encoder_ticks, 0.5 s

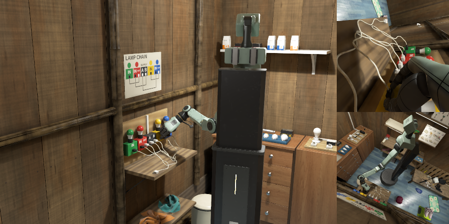R joints -47 34 67 52 -87 -132, 401 602 125, 15 66 -74, -98 22 -1, 14, tips 20 33 149, 20 80 150, 8 52 87, -13 48 78. Torso joints 736. Base. Camera -1783 -185 843, 92 32 -22, 32 -95 0
1513,2432,2808,2639,1058,551,14,20,33,149,20,80,150,8,52,87,-13,48,78,736,0,0,2048

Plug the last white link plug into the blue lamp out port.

1521,2396,2906,2640,1013,621,13,20,33,149,20,79,150,8,52,89,-13,49,79,736,0,0,2048
